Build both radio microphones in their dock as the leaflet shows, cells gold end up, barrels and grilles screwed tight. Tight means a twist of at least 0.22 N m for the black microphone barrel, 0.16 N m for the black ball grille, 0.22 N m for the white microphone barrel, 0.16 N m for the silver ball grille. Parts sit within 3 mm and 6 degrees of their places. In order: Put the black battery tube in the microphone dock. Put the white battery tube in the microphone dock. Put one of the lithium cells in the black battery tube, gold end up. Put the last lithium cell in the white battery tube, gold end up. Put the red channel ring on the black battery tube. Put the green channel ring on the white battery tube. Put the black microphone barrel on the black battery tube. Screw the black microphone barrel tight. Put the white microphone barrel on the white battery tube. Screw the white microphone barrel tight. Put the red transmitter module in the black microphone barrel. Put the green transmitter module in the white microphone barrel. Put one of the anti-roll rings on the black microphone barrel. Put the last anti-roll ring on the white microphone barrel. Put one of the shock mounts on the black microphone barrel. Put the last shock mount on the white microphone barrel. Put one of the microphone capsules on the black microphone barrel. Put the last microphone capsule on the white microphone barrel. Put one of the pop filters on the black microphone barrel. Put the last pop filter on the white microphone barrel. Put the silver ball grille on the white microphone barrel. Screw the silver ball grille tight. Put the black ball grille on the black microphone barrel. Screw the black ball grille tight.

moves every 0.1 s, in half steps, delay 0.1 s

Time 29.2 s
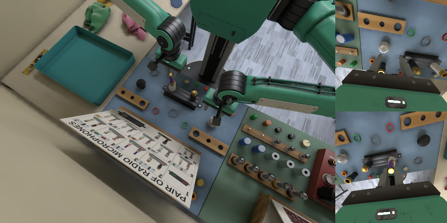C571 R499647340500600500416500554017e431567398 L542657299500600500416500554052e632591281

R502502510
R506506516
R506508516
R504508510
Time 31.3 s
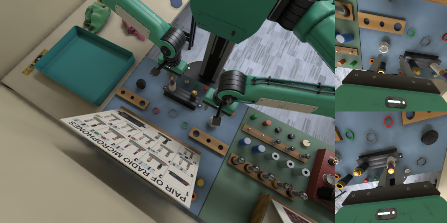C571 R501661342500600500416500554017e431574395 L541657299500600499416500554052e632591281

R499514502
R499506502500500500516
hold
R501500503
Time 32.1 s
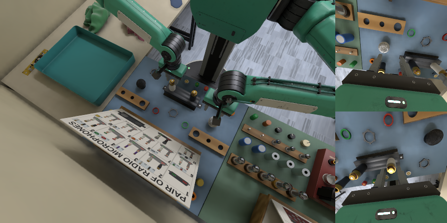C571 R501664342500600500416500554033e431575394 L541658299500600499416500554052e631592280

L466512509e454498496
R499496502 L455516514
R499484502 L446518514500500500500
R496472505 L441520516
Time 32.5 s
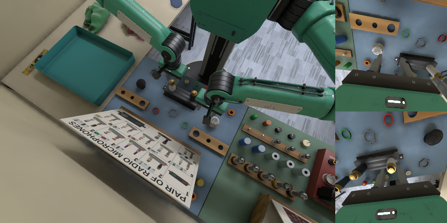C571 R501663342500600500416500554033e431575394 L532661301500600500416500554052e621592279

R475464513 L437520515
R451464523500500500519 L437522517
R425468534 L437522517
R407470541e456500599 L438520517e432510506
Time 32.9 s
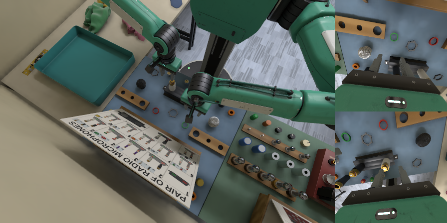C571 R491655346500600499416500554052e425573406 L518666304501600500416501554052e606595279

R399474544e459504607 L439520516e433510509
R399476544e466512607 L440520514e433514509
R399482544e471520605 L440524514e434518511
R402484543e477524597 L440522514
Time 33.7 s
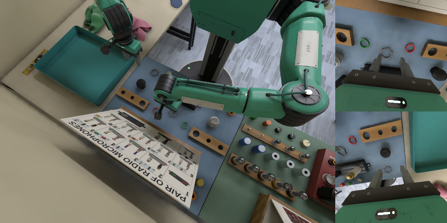C571 R455650361501600500415501553052e415579443 L491677311501600500416501554052e579602286

R495504502 L442526515
R500502500 L446528514
L459524511
L474518506
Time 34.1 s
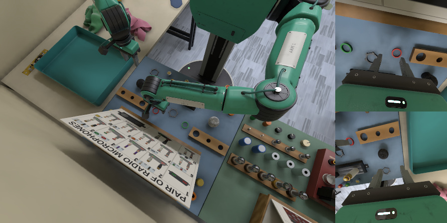C571 R454651361500600500415500553052e415579444 L479683313501600500416501554052e568607291

R504498502 L488514503
L495508502
L499504502
hold
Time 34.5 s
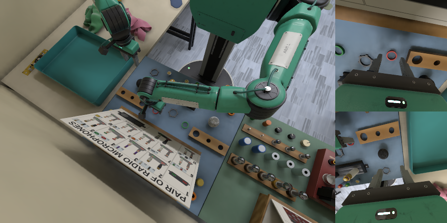C571 R454651361500600500415500553052e415579444 L477685314500600500416500554052e566609292

hold
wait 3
R504498500 L504498500
hold
hold
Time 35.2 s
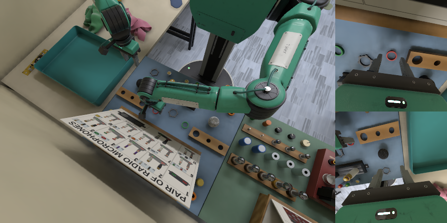C571 R454651361500600500416500554052e415579444 L477685314500600500416500554052e566609292

L503498499
hold
L502500501
L501510503
L501520503e489508506
L502522501
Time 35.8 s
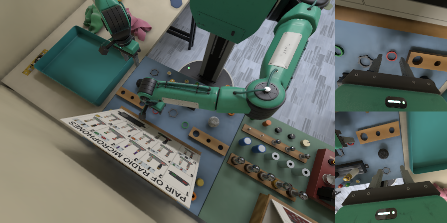C571 R454651361500600500415500553052e415579444 L477687314500600500416500554052e565609293

L502516501
L503510503
L501504503
hold
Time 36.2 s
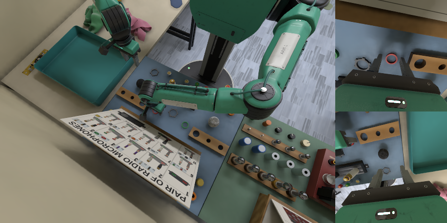C571 R454651361500600500416500553052e415579444 L477691314500600500416500554052e565611293

L502500501
L504498502500500500460
L504498502500500500460
L502498501500500500460
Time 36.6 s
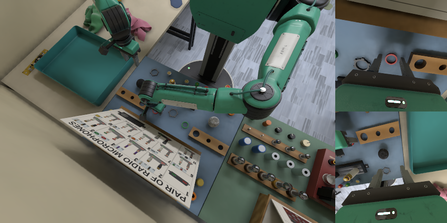C571 R454651361500600500416500553052e415579444 L477691314500600500416500554034e565611293

L502498501500500500466
hold
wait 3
L504484502
L510470502
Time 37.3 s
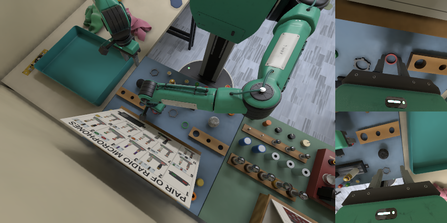C571 R454651361500600500415500553052e415579444 L477691314501600500416501554034e565610293

L528458505
L548452509
L564444514
L574440516e557456474
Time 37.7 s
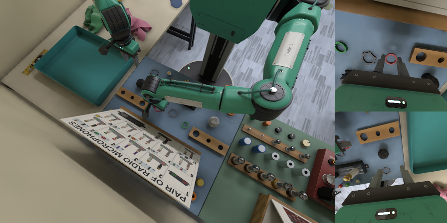C571 R454651361500600500415500553052e415579444 L484682315500600499416500554034e573604288

L580442516
L583444520
L583444520
L584444518
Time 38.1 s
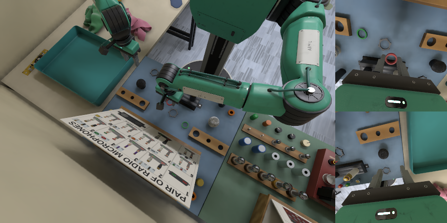C571 R454651361500600500415500553052e415580444 L501669319500600499416500554034e587595283

L584446518
L584452518
L567464515
L547478511
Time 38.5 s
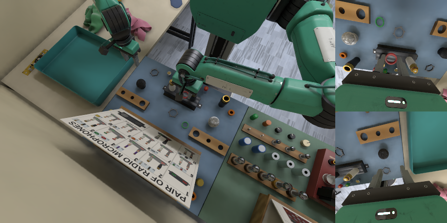C571 R454651361500600500415500553052e415580444 L518659323500600499416500554034e601590281

L530490506e520490498
L518498503
L509502504
L506504502
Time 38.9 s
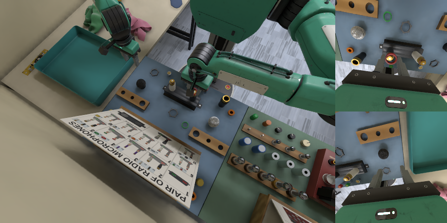C571 R454651361500600500416500553052e414579444 L523657324501600500416501554034e604589281

hold
hold
hold
L506502507
L511506511
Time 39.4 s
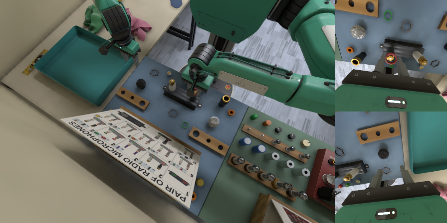C571 R454651361500600500415500553052e414579444 L523658324501600500416501554034e604589280

L511510511
L508510508
L505514504
L503518503
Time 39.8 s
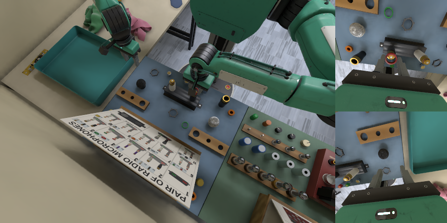C571 R454651361500600500415500553052e414579444 L525660326501600500416501554034e604590280

L502516501
L502510501
L502506501
L502506501
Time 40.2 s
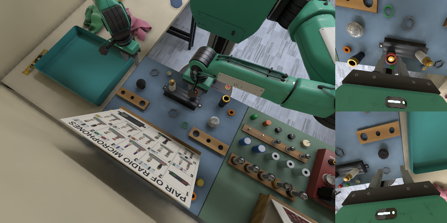C571 R454651361500600500416500553052e414579444 L525663326501600500416501554034e604592280

L502508501
L502506501
hold
hold
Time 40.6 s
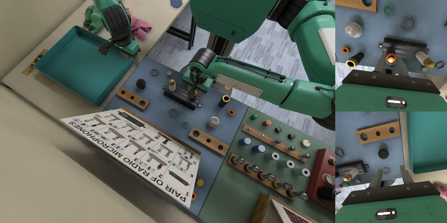C571 R454651361500600500416500553052e414579444 L525665326501600500416501554034e604593280

L504506502
L504512502
L502512501
R504498500 L502506501500498500516
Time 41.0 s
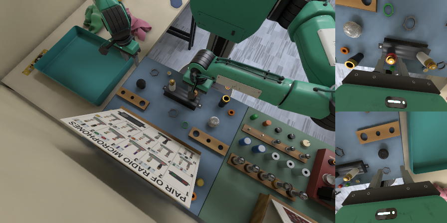C571 R454651361500600500415500553052e414579444 L525667326501600500416501554034e603594280

R509500493500504500500 L502502501
R518506484500510500500
R530512471500514500500
R539516460500518500500
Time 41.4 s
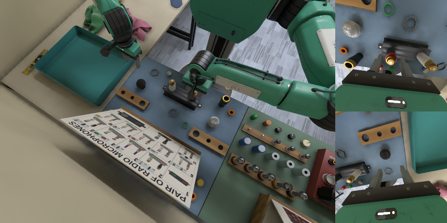C571 R458653356500600500420500560052e415579438 L525667326501600500415501553050e603594280

R546518452500524500500
R550520449497526501500e516492422 L504496502
R552522448497526501500e522490418 L504484502
R552522448498526499500e523496419 L504468502
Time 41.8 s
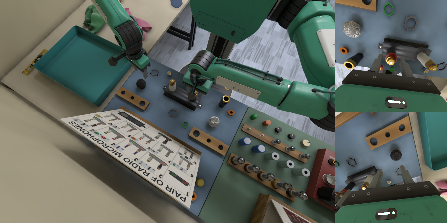C571 R467657346500600500431500573052e418577421 L525666326501600500415501553050e603594280

R550522447498526499500e525502419 L511458500
R550522447500526500500e526504422 L522456499
R552520448500526500500e531506422 L554466497
R552522448498526499500e533508427 L582480491499500502508
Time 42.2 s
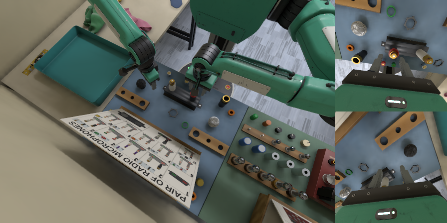C571 R478663335500600501447500585052e424577404 L530658326501600500415501553050e610589280

R552522448497526501500 L600494490e604498500
R550522447497526501500 L603502492502500501500e612502506
R550522447498526499500 L600510490e610514512
R550522447498526499500 L593520489
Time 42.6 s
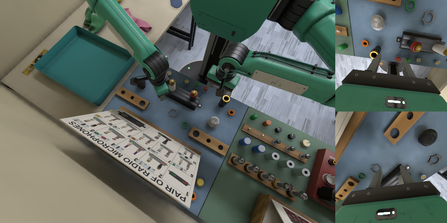C571 R489668323500600500465500594052e433579390 L552658323499600500415499553058e634590281

R550522449498526499500 L574528494
R548522449498526499500 L549532497
R547522450500526500500 L526530500
R547522450500526500500 L510524502
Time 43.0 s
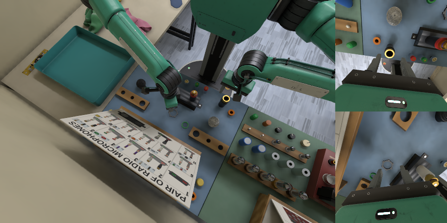C571 R500673312500600501484499599052e442583376 L564665322499600500415499553058e647595284

R548524449498526499500 L503516503
R548524449498526499500e554522449 L501508503
R547526450497526501500
R545528454497526501500
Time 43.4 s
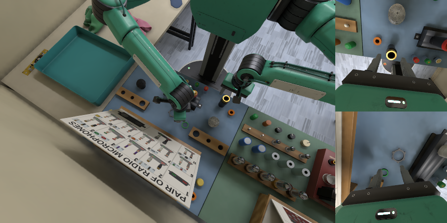C571 R510679300500600501504499600052e454587365 L564667321500600500415500553058e648597284

R534526465498520499500 L498498504
R523520475498514499500
R512514488498510499500
R506508496
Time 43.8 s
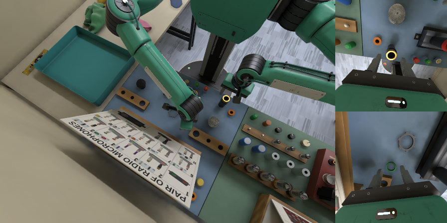C571 R516684294500600500516500599052e461592360 L564667322500600500415500553058e647597284

R502504501498502499500
hold
R499500502
hold
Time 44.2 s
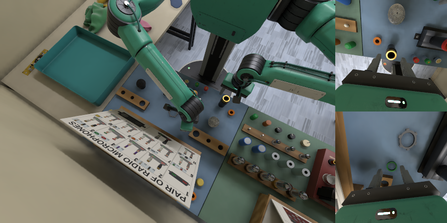C571 R516685294500600500517500598052e461592360 L564667322500600500415499553058e647597284

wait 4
R498498506 L496498505
R496498505
hold
hold
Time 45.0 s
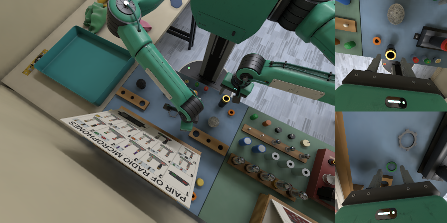C571 R516685294500600500517500599052e461592360 L563667322500600500415500553058e647597283

hold
R501512503
R502524505
R502526505
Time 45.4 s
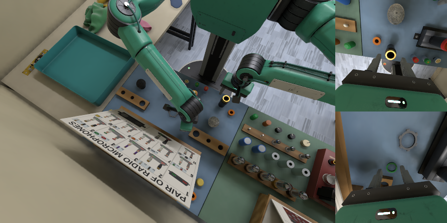C571 R516688294500600500517500599052e461594360 L564667322500600500415499553058e647597283

R501518503
R501512503
R500506504
hold
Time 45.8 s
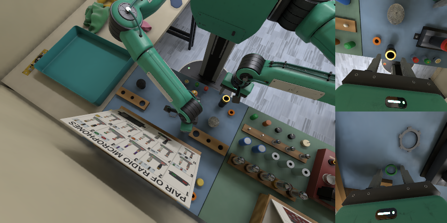C571 R517691294501600500517500598052e461596359 L564667322500600500415499553058e647597283

hold
R501498503499500502460
R501498503499500502460
R501498503500500500460
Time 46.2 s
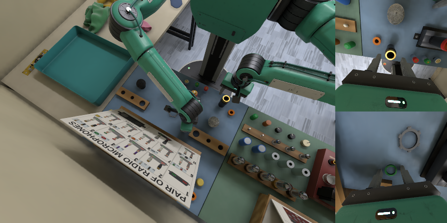C571 R517691294500600500517500598052e462596359 L563667322500600500415499553058e647597283

hold
hold
R499498502500500500460
hold
